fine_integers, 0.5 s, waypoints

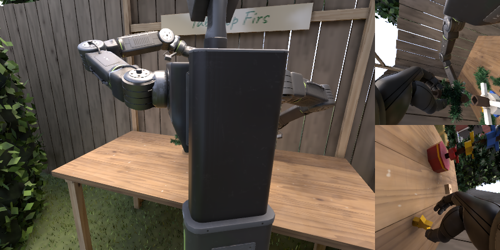R 517 -390 89, 50 0 -87, 1 100 0, 41, tips 13 12 104, 20 66 105, 6 66 105, -8 34 55, -18 33 51. L 401 -50 516, 32 -50 -81, 52 80 -29, 20, tips 13 -23 104, 20 -56 105, 6 -55 105, -8 -35 49, -18 -35 43. Base. Camera -531 177 541, 94 -16 -29, -17 -99 0
51682,-38993,8855,82,26182,22,4068,1284,1242,10436,1971,6564,10537,564,6575,10517,-806,3386,5522,-1778,3287,5055,40131,-5002,51636,6322,25432,-5890,1987,1273,-2278,10425,1960,-5598,10544,554,-5453,10526,-826,-3518,4858,-1813,-3498,4349,0,0,0

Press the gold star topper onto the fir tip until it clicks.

53867,-38137,5515,83,26182,24,2714,1292,1928,10438,1971,5739,10538,562,5752,10517,-809,3385,5520,-1732,3303,5028,40313,-4972,49992,5495,25732,-6280,558,1368,-2935,10291,1880,-5113,10435,551,-5277,10400,-837,-3491,4893,-1765,-3453,4376,4,-8,3
